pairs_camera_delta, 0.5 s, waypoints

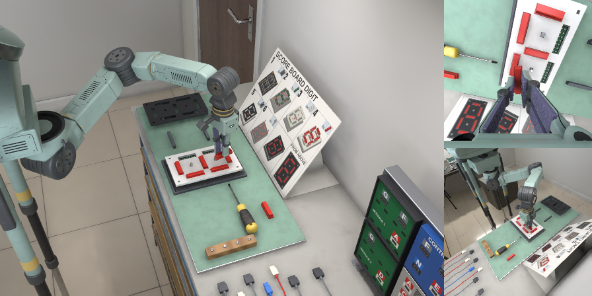R 4 4 1493, 0 74 67, -55 -56 62, 11. Base. Camera 1115, 0 -74 -67

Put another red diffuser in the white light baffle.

position x=-39 y=-20 z=+66 rotation rx=+0.4 ry=+10.0 rz=+9.6 grip=-3 | base forward=+0 left=+0 turn_left=+0.0
